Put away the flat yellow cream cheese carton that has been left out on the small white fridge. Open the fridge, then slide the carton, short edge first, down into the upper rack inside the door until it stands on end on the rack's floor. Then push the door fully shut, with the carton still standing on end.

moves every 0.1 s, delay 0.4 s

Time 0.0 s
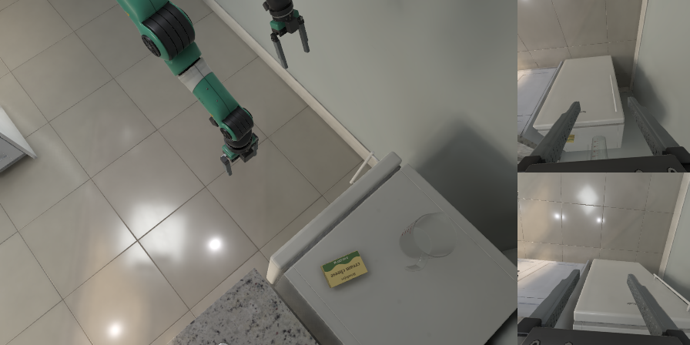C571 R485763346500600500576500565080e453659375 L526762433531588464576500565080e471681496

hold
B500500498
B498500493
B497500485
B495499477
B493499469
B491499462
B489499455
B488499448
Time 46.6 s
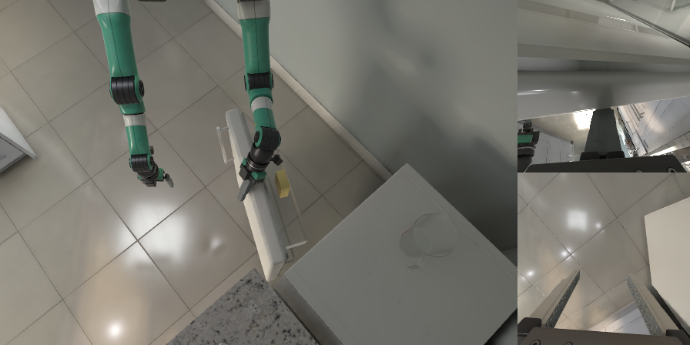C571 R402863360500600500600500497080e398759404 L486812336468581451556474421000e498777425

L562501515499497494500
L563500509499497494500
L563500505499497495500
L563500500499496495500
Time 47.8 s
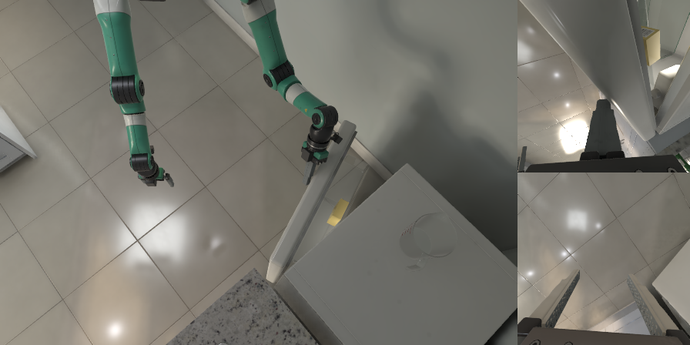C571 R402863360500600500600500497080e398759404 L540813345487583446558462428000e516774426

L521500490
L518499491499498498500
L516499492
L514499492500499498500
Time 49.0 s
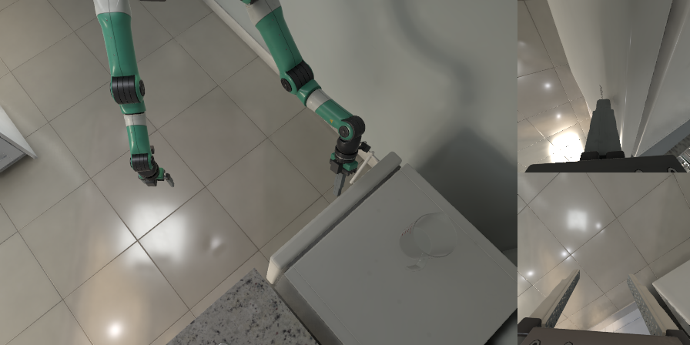C571 R402863360500600500600500497080e398759404 L562812337495584445559458431000e527763417

L498499502499501501500
L493496507499503503540
L485489515500508507540
L477481523501512511540
L472473528501516514540
L469467531501518516540
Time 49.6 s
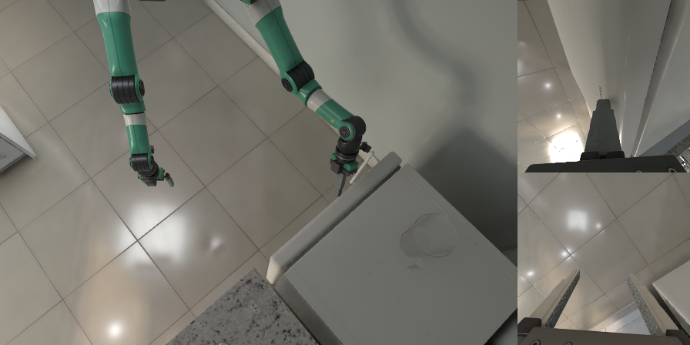C571 R402863360500600500600500497080e398759404 L562812337495583445559458431000e527763418

L468465532501518516536
L470466530501517516500
L476472525502514513500
L483480518502510510500
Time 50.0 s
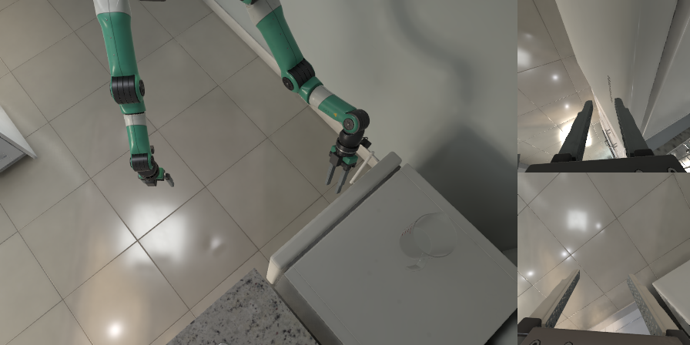C571 R402863360500600500600500497080e398759404 L555806343479582447555465424051e529764420

L490488511
L494495505501503504500
L497498502
hold
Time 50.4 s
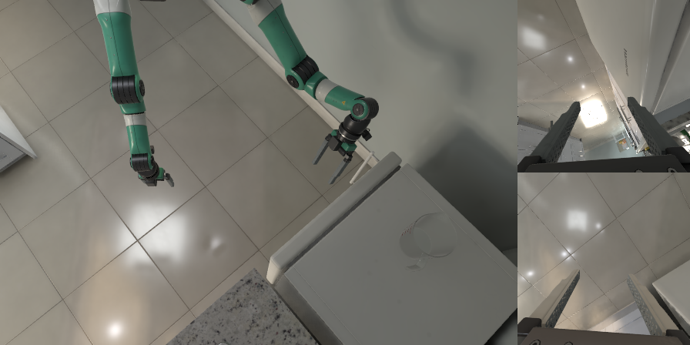C571 R402863360500600500600500497080e398759404 L546797352458578453546473415080e532763421

hold
hold
hold
hold
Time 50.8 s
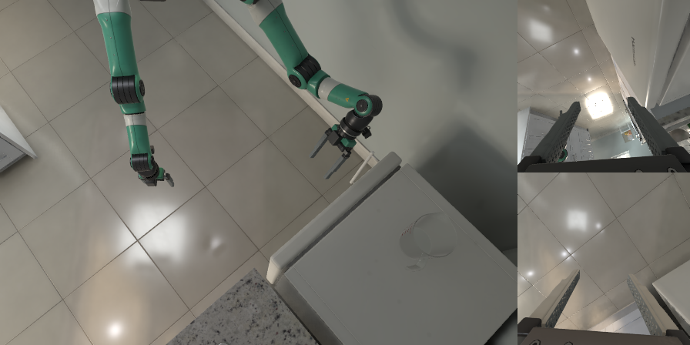C571 R402863360500600500600500497080e398759404 L544795354453576456544476413080e532762421

hold
hold
hold
hold
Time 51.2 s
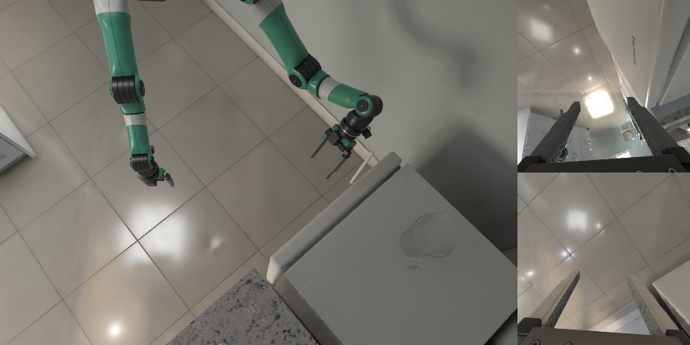C571 R402863360500600500600500497080e398759404 L544794354453576456544476413080e532762421

hold
hold
hold
hold
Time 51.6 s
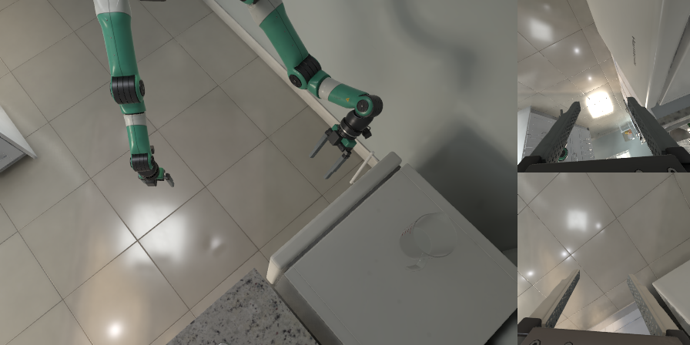C571 R402863360500600500600500497080e398759404 L544794354453576456544476413080e532762421

done
